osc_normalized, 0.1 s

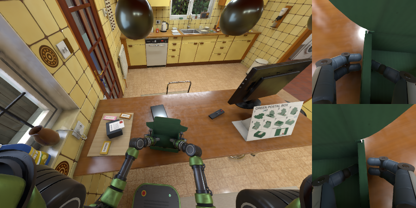R 487 -150 15, 63 -6 -77, -8 -100 1, 14, tips 0 -16 129, 12 15 130, -12 15 130. L 498 62 12, 63 -5 -78, -8 -100 0, 13, tips 0 17 129, 12 -13 131, -12 -13 130. Base. Camera 111 5 840, 68 4 -74, 6 -100 0

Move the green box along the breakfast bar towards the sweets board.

[0.000, 0.000, 0.000, 0.000, 0.000, 0.000, 0.61, 0.000, 0.000, 0.000, 0.000, 0.000, 0.000, 0.000, 0.000, 0.000, 0.000, 0.000, 0.000, 0.000, 0.000, 0.000, 0.59, 0.000, -0.008, 0.003, 0.000, 0.000, 0.000, 0.000, 0.000, 0.000, 0.000, 0.000, 0.000]
